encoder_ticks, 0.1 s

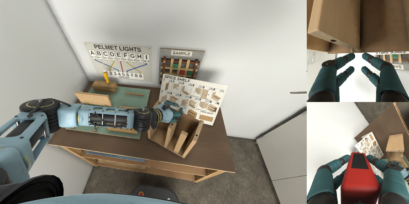R joints 142 104 -91 131 -85 100 67, 361 -400 629, 63 1 -78, -59 65 -48, 33, tips 19 -23 130, 19 26 130, -19 24 130, -19 -25 131. L joints 60 36 -95 114 3 -40 -21, 477 -54 317, 62 -61 -49, 70 71 -1, 15, tips 18 17 131, 19 -14 130, -19 -16 131, -19 16 131. Torso joints 923. Base. Head 8 52. Camera 121 9 816, 61 9 -79, 14 -99 0
3659,3237,1013,3534,1084,3191,2809,33,19,-23,130,19,26,130,-19,24,130,-19,-25,131,2731,2454,970,3340,2086,1598,1808,15,18,17,131,19,-14,130,-19,-16,131,-19,16,131,923,0,0,2048,2138,2639

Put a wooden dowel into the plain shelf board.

3659,3231,1013,3529,1084,3192,2810,19,18,14,110,18,-29,85,-20,-28,89,-18,29,86,2775,2462,957,3351,2150,1581,1775,20,18,16,131,19,-20,133,-19,-16,131,-19,16,131,922,0,0,2048,2138,2639
